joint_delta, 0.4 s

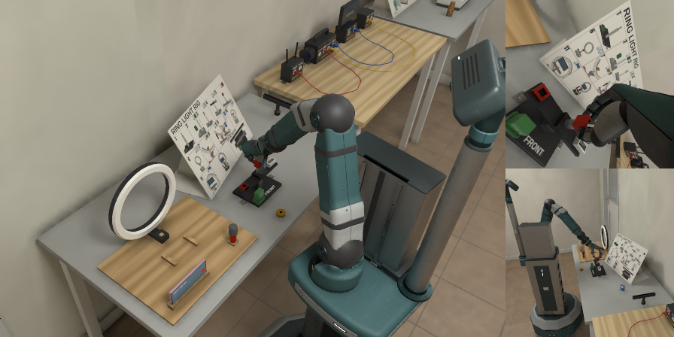R joints 109 15 125 -5 -38, -114 -487 127, -42 -9 -90, 19 -98 1, 20, tips 15 26 124, 21 60 125, 4 61 125. Torso joints 519. Base. Camera 753 385 1148, -53 -55 -65, -74 68 3

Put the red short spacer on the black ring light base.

R500540509450500485t501515496i499489496m500495498 B500500500
